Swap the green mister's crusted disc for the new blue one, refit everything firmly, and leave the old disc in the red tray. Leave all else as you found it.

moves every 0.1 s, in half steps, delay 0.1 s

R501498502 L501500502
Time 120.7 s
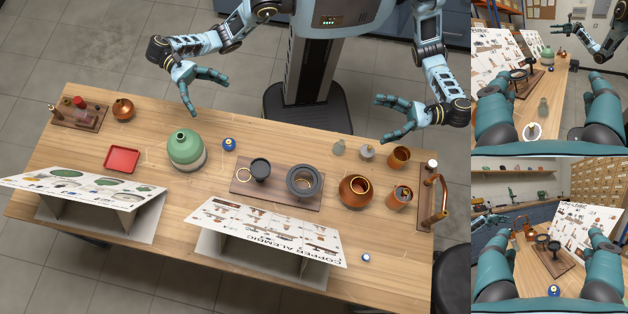C567 R469731397570507429428508431112t519434631i519566631m481566631r481434631e479768479 L598754385400507498498495600112t519566631i519434631m481434631r481566631e653772460

R508498501501500502500 L501496502502498499500
R520500498503502503500 L504490502502494496500
R542502493508504506500 L507480502505488493500
R565504486512506511500 L511468501508480488500
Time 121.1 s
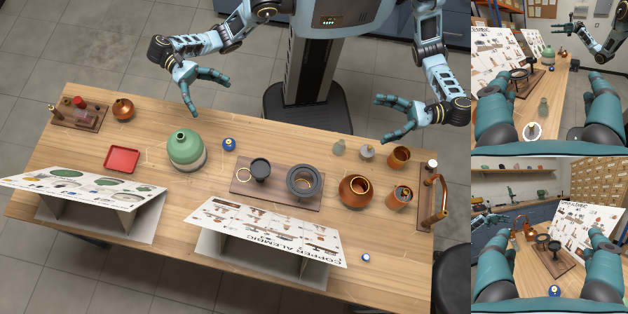C567 R471731396569508428428508431112t519434631i519566631m481566631r481434631e479768479 L598753385400508496496495600112t519566631i519434631m481434631r481566631e654772460

R588506476519508515500 L517462501511474482500
R606508463523508520500 L526460499514466480500
R613508446527510524500 L536464495514462477500
R609508430527510524500 L544472493516460475500
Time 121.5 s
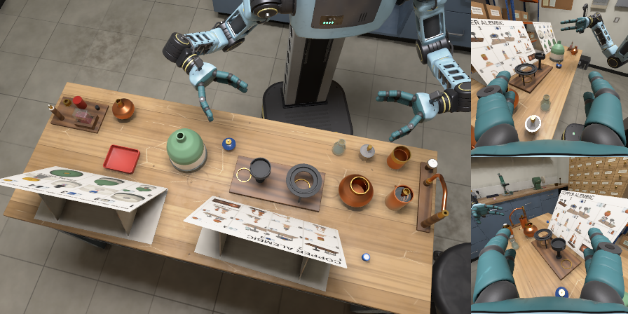C567 R484733391565522427424509435112t519434631i519566631m481566631r481434631e481768482 L601748385403519482480489597112t519566631i519434631m481434631r481566631e657771462

R606508420527512524500 L550482490516460475500
R603508412525512523500 L556490488516460475500
R608508413524512521500 L558492487516460475500
R613506419523510520500 L559496485517460474500
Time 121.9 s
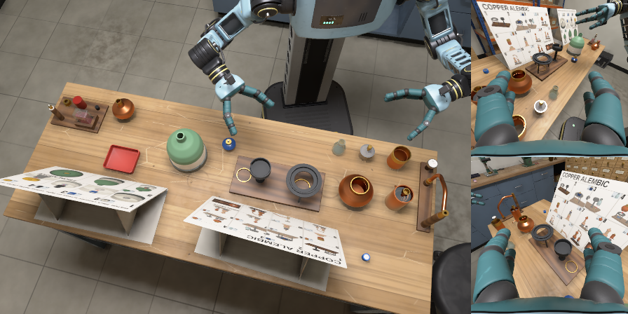C567 R502735378556542429420508441112t519434631i519566631m481566631r481434631e471763477 L609745382413535464457485589112t519566631i519434631m481434631r481566631e664768465

R622506435522510518500e423416382 L559496485517458474500
R629506450519510518500e440410369 L559496485517458474500
R632508472519510518500e469418359 L560496487517458474500
R631510489519510518500e510446350 L560496487517460474500
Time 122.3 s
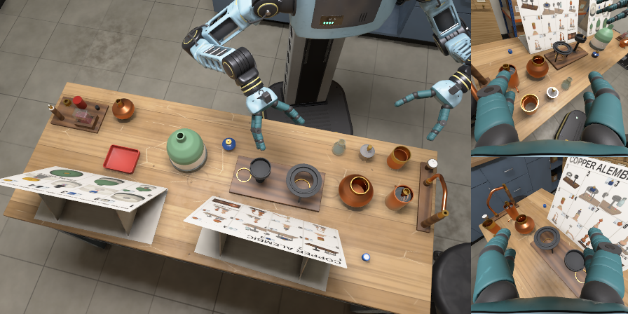C567 R522737367548556433416507446112t519434631i519566631m481566631r481434631e458750458 L619745379429550450436484575112t519566631i519434631m481434631r481566631e671764466

R631510507521510518500e552478345 L559496485516460473500
R632508523522510518500e592498344 L559496485516460473500
R628504534521510521500e613504353 L559496485516458473500
R617502539520508520500e614492373 L561496484517458474500
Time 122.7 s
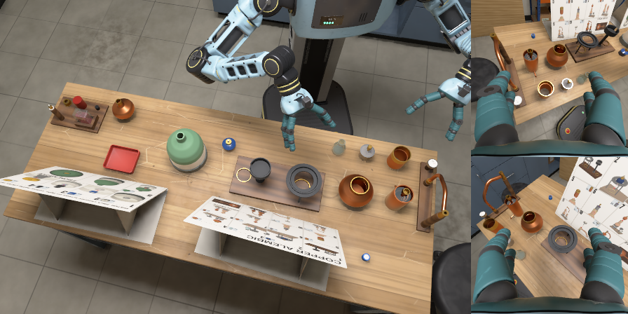C567 R543739368538569438412504452112t519434631i519566631m481566631r481434631e464745434 L629746377450565442419489557112t519566631i519434631m481434631r481566631e677759464

R594502537517506517500e593478402 L556496485516460475500
R566502530513504512500e565472432 L550494488514464477500
R540502521509502508500e541476459 L539496490510472481500
R519500513 L529496493508480485500
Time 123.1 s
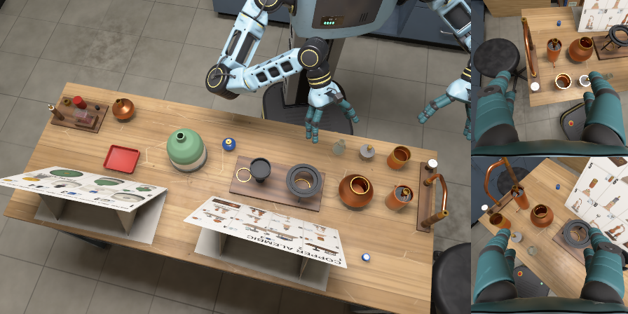C567 R557740373529577443410500455112t519434631i519566631m481566631r481434631e480743416 L639745374472575440408496538112t519566631i519434631m481434631r481566631e681753459

L517498495505486490500
R503498503500500500500
hold
L500498503
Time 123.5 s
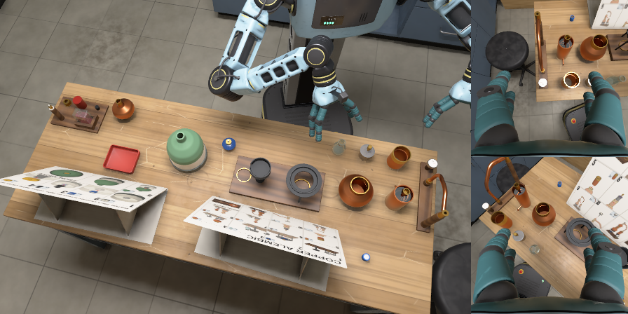C567 R559740374528578444410500456112t519434631i519566631m481566631r481434631e482741413 L642745373481578441405500530112t519566631i519434631m481434631r481566631e683750457

R498500501
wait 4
R498498504 L497498503
hold
hold
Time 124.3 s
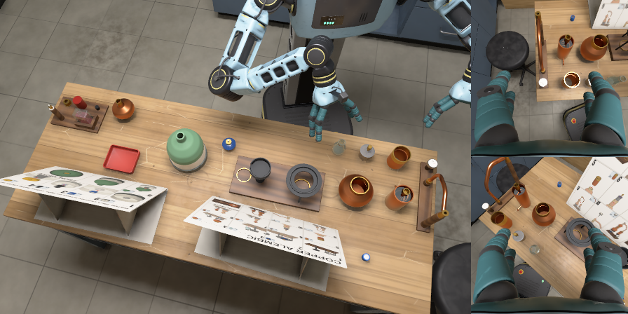C567 R559740374528578444410500456112t519434631i519566631m481566631r481434631e482741413 L642745373481578441405500530112t519566631i519434631m481434631r481566631e683750457

hold
hold
B501497498
B502490492
B505480483
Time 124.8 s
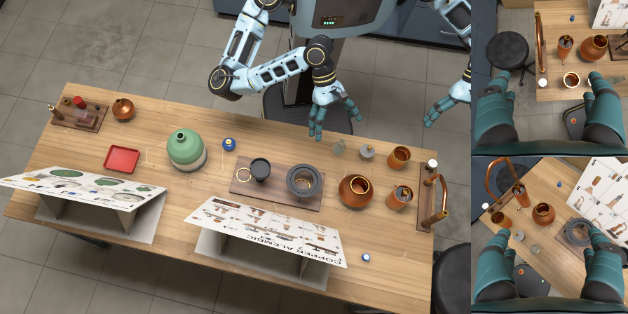C567 R559740374527578444410500456112t519434631i519566631m481566631r481434631e482741413 L641745373481578441405500531112t519566631i519434631m481434631r481566631e682750456

R490500501 B507470475
B509461467
B510453461
L497498503500500500500 B511446456
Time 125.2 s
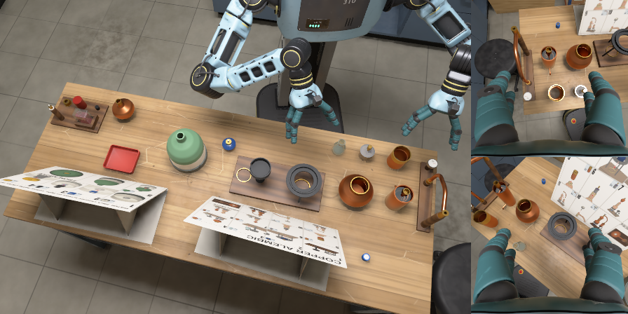C567 R538740372523578442407500463112t519434631i519566631m481566631r481434631e464741417 L621745364477578442407500537112t519566631i519434631m481434631r481566631e668750444

L499498504 B512441452
B513437448
B513435446
B513435446
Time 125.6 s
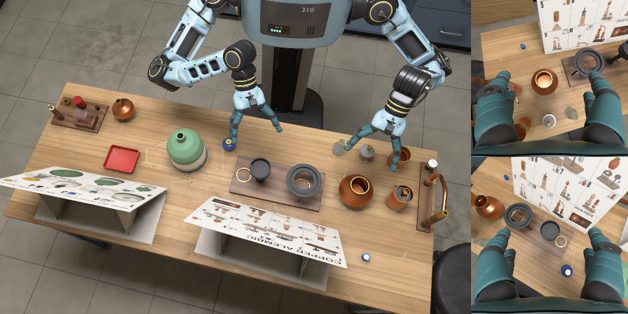C567 R496740371514578439403500477112t519434631i519566631m481566631r481434631e429741427 L577745352468578446414500551112t519566631i519434631m481434631r481566631e635750424

B513436447
B512439450
B511444454
L503498504 B510450458
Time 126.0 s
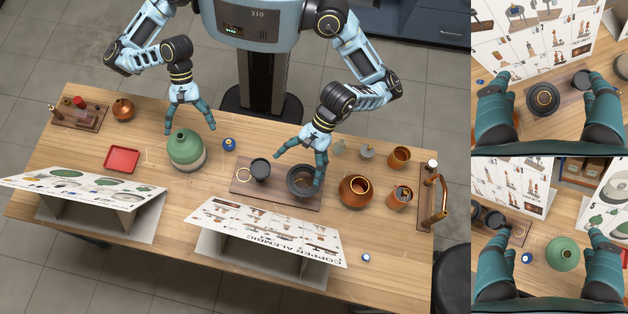C567 R450740378505578438400500493112t519434631i519566631m481566631r481434631e394741443 L526745346460578452423500564112t519566631i519434631m481434631r481566631e596750408

B509457464
B508466471
B506475479
B504485487
